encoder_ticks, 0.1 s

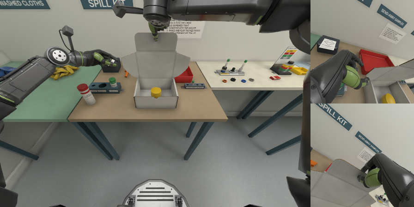R joints 130 12 -109 84 61 -68 84, 621 -2 1132, 53 -3 -85, 85 -5 53, 0, tips 15 38 124, 17 50 125, 7 44 66, -10 41 58, -21 40 53. L joints 81 55 -67 83 105 -39 49, 633 204 1013, 13 -87 -47, -99 -15 0, 24, tips 15 -20 125, 15 -74 125, 6 -43 74, -10 -41 66, -22 -39 60. Torso joints 289. Base. Head 0 46. Camera 103 2 1259, 69 0 -72, 0 -100 0
3528,2181,812,3000,2744,1274,3009,0,15,38,124,17,50,125,7,44,66,-10,41,58,-21,40,53,2965,2675,1287,2989,3243,1600,2603,24,15,-20,125,15,-74,125,6,-43,74,-10,-41,66,-22,-39,60,289,0,0,2048,2047,2571

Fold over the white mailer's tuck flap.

3539,2173,774,3098,2627,1211,3163,0,18,58,116,21,32,116,6,44,64,-10,41,57,-21,41,51,2964,2673,1287,2986,3244,1600,2600,24,15,-19,125,16,-74,125,6,-44,74,-10,-41,66,-21,-39,60,289,0,0,2048,2046,2571
